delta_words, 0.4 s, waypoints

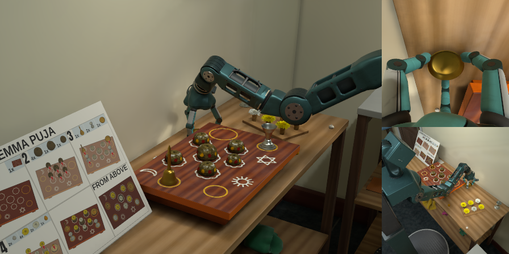R 44 746 1681, 0 100 0, 53 0 -85, 66, tips 0 -40 152, 36 21 152, -36 21 152. Base. Camera 763, 1 40 92, 100 -3 0

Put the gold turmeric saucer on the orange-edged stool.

R up 14 close 16t500508498i489493497m511494497 B500500500
